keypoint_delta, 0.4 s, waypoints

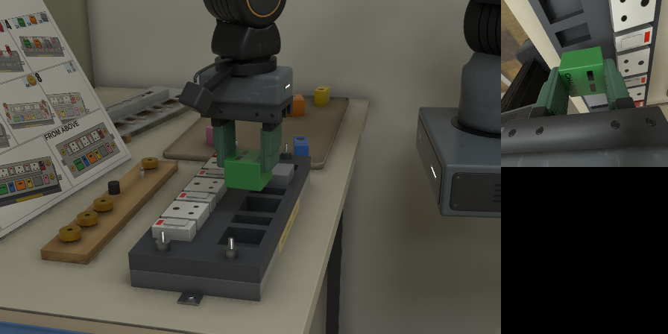R -6 267 755, 1 100 1, -94 1 34, 44. Base. Camera 381, 0 35 94, 100 1 0

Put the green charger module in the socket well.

R493516435492500508507500490
